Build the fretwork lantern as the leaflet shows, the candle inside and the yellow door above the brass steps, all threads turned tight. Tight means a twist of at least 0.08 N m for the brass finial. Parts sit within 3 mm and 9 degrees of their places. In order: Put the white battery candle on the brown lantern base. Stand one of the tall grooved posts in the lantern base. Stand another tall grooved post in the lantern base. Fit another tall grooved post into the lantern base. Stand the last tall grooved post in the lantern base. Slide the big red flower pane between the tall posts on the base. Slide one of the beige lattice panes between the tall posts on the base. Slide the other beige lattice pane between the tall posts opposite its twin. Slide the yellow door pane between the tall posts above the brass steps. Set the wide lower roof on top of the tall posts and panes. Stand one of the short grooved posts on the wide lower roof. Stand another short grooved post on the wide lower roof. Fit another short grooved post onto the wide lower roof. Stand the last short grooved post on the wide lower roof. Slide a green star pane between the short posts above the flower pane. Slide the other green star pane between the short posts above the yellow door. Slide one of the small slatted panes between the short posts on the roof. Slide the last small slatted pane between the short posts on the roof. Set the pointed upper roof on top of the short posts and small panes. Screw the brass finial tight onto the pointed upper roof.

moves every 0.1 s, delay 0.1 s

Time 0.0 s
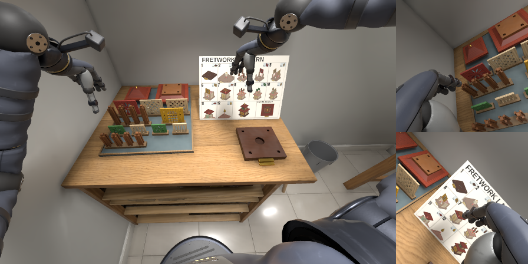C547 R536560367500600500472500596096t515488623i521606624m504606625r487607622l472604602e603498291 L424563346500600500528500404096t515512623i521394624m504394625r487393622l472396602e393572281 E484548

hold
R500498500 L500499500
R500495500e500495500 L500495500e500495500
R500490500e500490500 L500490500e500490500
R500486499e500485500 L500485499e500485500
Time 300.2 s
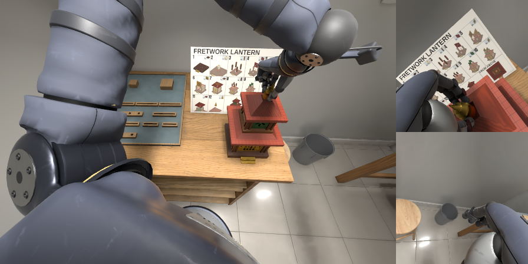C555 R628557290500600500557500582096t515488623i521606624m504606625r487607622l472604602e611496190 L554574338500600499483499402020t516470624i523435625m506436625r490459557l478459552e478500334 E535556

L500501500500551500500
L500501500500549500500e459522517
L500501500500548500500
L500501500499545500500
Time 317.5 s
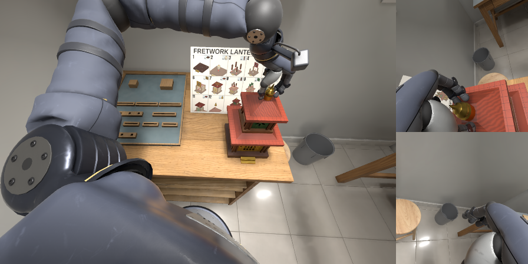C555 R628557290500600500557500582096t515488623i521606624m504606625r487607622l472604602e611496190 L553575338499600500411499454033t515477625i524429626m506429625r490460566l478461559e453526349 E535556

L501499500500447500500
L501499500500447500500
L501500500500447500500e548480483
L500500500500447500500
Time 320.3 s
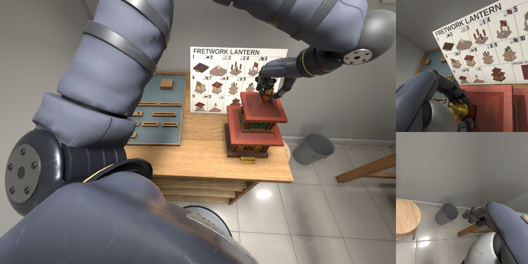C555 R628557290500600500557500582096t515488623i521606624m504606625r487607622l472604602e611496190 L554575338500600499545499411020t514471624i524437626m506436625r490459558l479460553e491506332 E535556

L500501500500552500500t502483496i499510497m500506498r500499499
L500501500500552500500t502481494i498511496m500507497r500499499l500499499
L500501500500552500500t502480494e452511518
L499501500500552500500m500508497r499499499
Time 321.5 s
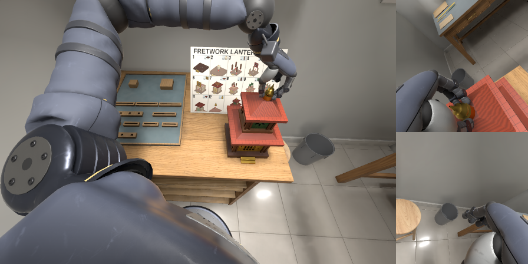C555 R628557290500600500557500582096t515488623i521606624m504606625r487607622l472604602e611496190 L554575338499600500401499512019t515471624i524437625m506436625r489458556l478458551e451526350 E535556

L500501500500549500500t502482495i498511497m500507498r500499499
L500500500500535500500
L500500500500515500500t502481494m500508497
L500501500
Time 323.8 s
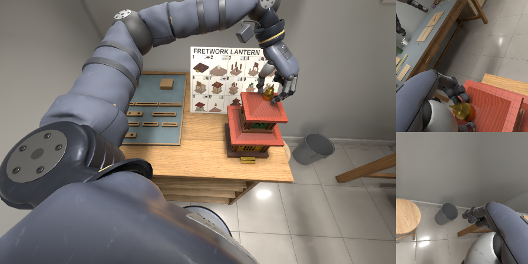C555 R628557290500600500557500582096t515488623i521606624m504606625r487607622l472604602e611496190 L554575338500600500423500564034t515478624i524428626m506429625r490461564l479461559e460540352 E535556

L499500500500458500500r500499501e474479497
L498498499500454499500
L499498499500455499500r500500501
L501499499500456500500
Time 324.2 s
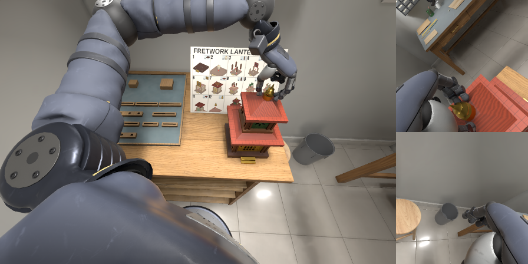C555 R628557290500600500557500582096t515488623i521606624m504606625r487607622l472604602e611496190 L553575338499600500402499517034t515478624i524428626m506429625r490460566l479461560e452533351 E535556

L501500500500456500500e507475494
L501500500500454500500
L500500500500451500500
L500500500500448500500e537478492
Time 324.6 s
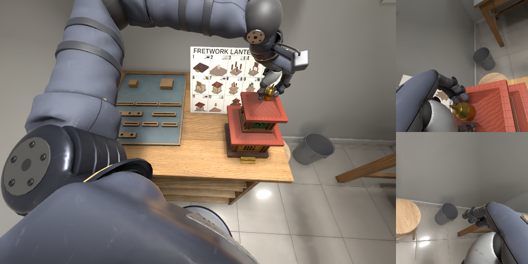C555 R628557290500600500557500582096t515488623i521606624m504606625r487607622l472604602e611496190 L553575338499600500411499454034t515478624i524428626m506429625r490460566l479461560e454523349 E535556

L501499500500447500500
L501499500500447500500e548479484
L501500500500447500500e548481481
L500500500500447501500
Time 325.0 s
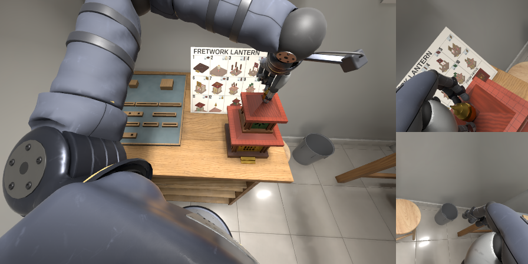C555 R628558290500600500557500582096t515488623i521606624m504606625r487607622l472604602e611496190 L554575338500600499468499405034t515478624i524428626m506429625r490460566l479461560e471515344 E535556

L500500499500447501500e545487477
L500501499500447501500e541489476
L500500499500447500500e536491476
L500500499500457500500
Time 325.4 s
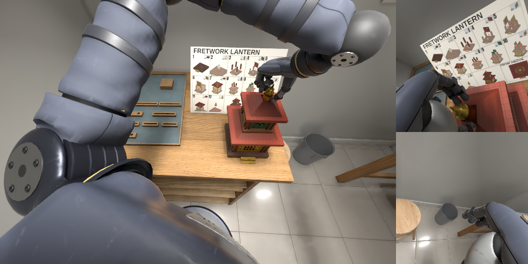C555 R628557290500600500557500582096t515488623i521606624m504606625r487607622l472604602e611496190 L554574338500600500545500410034t515478624i524428626m506429625r490460566l479461560e489509335 E535556

L500499500500478500500e513499492
hold
hold
L499500500500500500500t500492500i500506500m500507501
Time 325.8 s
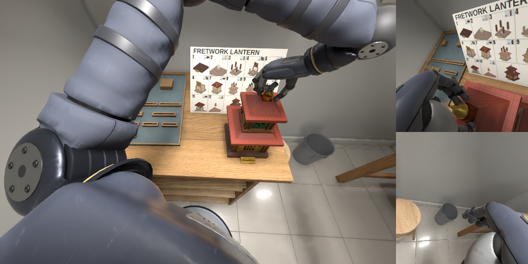C555 R628557290500600500557500582096t515488623i521606624m504606625r487607622l472604602e611496190 L553575338500600500576500435034t515478624i524428626m506429625r490460566l479461560e496508331 E535556

Lt500490500m500510501
Lt500495500i499507500m500505500
Lt500499499i499502499
Lt501493498i499504499m500504498r500500499l500500499
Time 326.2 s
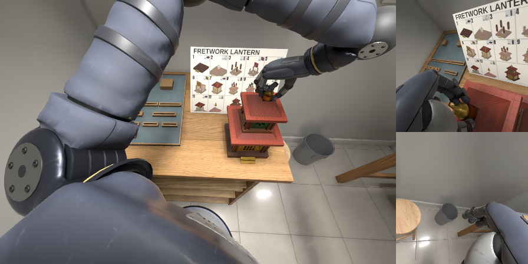C555 R628557290500600500557500582096t515488623i521606624m504606625r487607622l472604602e611496190 L553575338500600500576500435023t515472625i524435626m506435626r490460566l479461560e496508331 E535556

Lt501485496i499506498m500508497r500500497l501500497
Lt501486496m500507497
Lt501486496i500506498m499507497r500500497l501500497
Lr500500497
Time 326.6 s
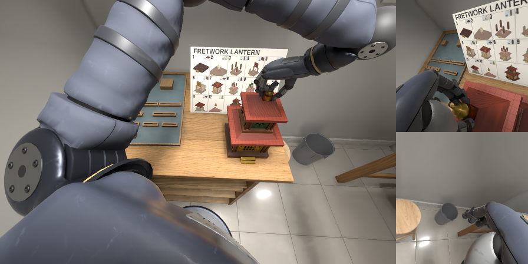C555 R628557290500600500557500582096t515488623i521606624m504606625r487607622l472604602e611496190 L554575338500600500576500435020t515471624i523436625m507436625r490460564l479461557e496508331 E535556

L499500500r500500497l500500498
L499501500500510500500r500500497l500500498
L500501500500530500500
L500500500500546500500r500499497l500499498
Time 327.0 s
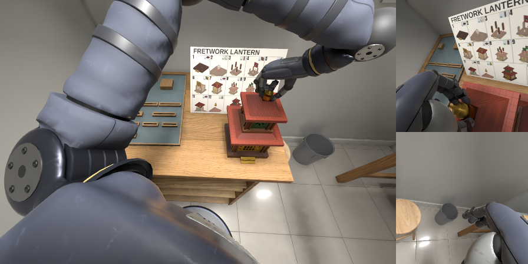C555 R628557290500600500557500582096t515488623i521606624m504606625r487607622l472604602e611496190 L553575338500600500568500426020t515471624i524436625m506436625r490460560l479461554e495508331 E535556

L499500500500552500500t501486496l500499498e464492513
L499500500500552500500t501484495i498507498m500508497l500499498
L500500500500552500500t501482495i498508498m500509497r499499499e456502516
L500500500499552500500t501481494i498509497l500499499
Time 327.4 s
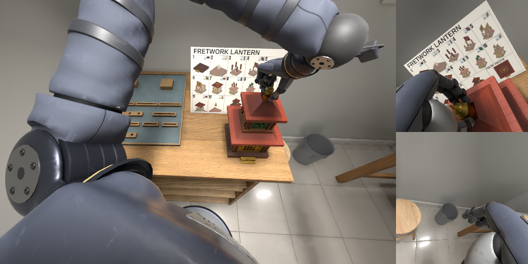C555 R628557290500600500557500582096t515488623i521606624m504606625r487607622l472604602e611496190 L554575338500600500498500400020t516471624i524436625m506436625r490460557l478459552e481506337 E535556

L499500500500552500500r500499499e452514518
L499501501500552500500r500498499l500499499
L500501500500551500500e459521513
L500500500500549500500
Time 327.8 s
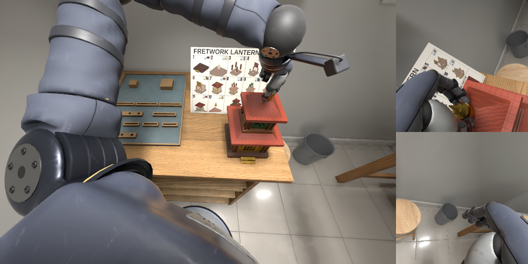C555 R628557290500600500557500582096t515488623i521606624m504606625r487607622l472604602e611496190 L554575338500600500429500430019t515471624i523436625m506436625r490458556l478458551e462511344 E535556

L500500500500546500500
L500501501499543500500
L500500501499542500500
L501500500500542500500e503542512
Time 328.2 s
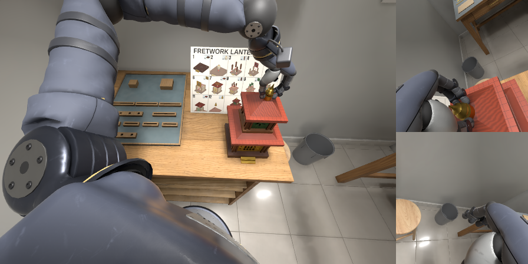C555 R628557290500600500557500582096t515488623i521606624m504606625r487607622l472604602e611496190 L554575338500600500401499489019t515471624i523436625m506436625r490457556l478458551e451521348 E535556

L501501500501544500500e514551512
L500501501500548500500t499486496i499507498m500507497
L500500500500544500500t499485496
L501500499500525500500t499483495i499508498m500508497
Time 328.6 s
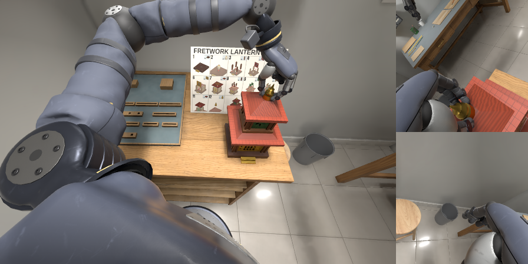C555 R628557290500600500557500582096t515488623i521606624m504606625r487607622l472604602e611496190 L554575338500600500415500552020t515471624i523436625m506436625r490457556l478458551e456538352 E535556

Lt500481494i499509498m500509496
Lt500485496i499506499m500507498
Lt500487497
Lt500487496
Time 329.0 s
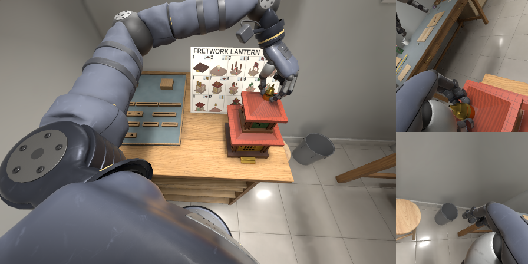C555 R628557290500600500557500582096t515488623i521606624m504606625r487607622l472604602e611496190 L554575338500600500423500563020t514471624i523436625m506436625r490457556l478458551e460541352 E535556

hold
Lt500490498i500504499m500505498
Lt500497500i500501500m500501500
Lt500501500i500499500m500499500
